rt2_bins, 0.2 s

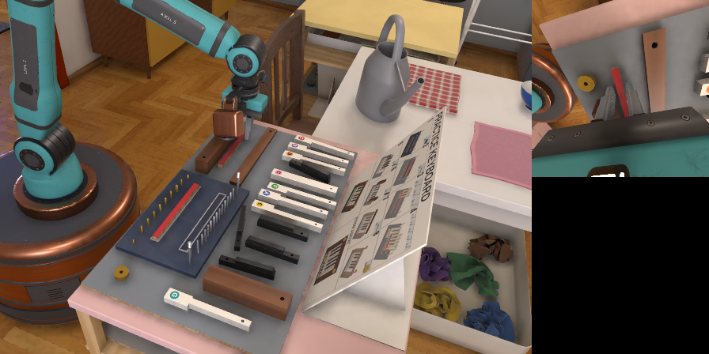R 664 179 28, 0 0 -100, 99 12 0, 20. Camera 1153 -713 731, -32 70 -64, 88 47 8

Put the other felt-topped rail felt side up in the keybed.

0 128 128 128 128 128 128 255
